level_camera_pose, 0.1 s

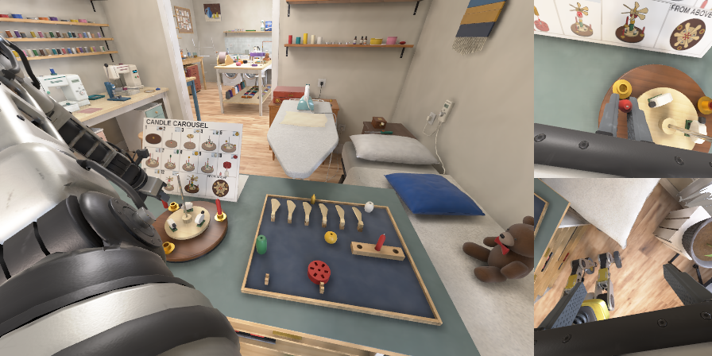R 405 84 -166, 0 100 0, 64 0 -77, 110. L -340 433 530, 14 87 48, 96 0 -29, 13. Base. Head 50 34. Camera 538, 0 56 83, 100 0 0
R601521209500600500564500423110 L415608383514587548596500471013 B500500500 E500500

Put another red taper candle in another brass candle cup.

L417609387514587548596500471000
